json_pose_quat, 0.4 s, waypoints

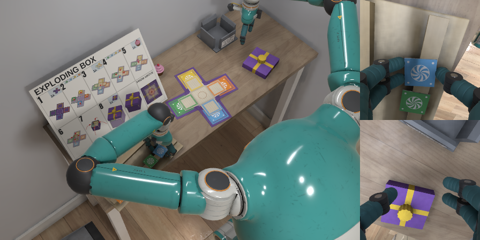R 600 -321 887, -1 -1 -100, 59 -80 0, 57, tips 0 -38 145, 12 37 146, -12 37 146. L 393 213 809, 2 1 -100, -92 -39 -3, 38, tips 0 28 146, 12 -27 147, -12 -27 147. Base. Camera -162 503 2021, 43 -29 -85, -56 -83 0
{"right": {"position": [0.600, -0.321, 0.887], "rotation": [0.002, 0.950, 0.313, -0.008], "gripper": 0.057, "thumb": [0.000, -0.038, 0.145], "index": [0.012, 0.037, 0.146], "middle": [-0.012, 0.037, 0.146]}, "left": {"position": [0.393, 0.213, 0.809], "rotation": [0.012, -0.834, 0.552, -0.006], "gripper": 0.038, "thumb": [0.000, 0.028, 0.146], "index": [0.012, -0.027, 0.147], "middle": [-0.012, -0.027, 0.147]}, "base": [0.000, 0.000, 0.000]}

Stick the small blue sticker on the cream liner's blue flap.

{"right": {"position": [0.600, -0.320, 0.888], "gripper": 0.058}, "left": {"position": [0.393, 0.213, 0.814], "gripper": 0.036, "thumb": [0.000, 0.027, 0.145], "index": [0.012, -0.026, 0.147]}}
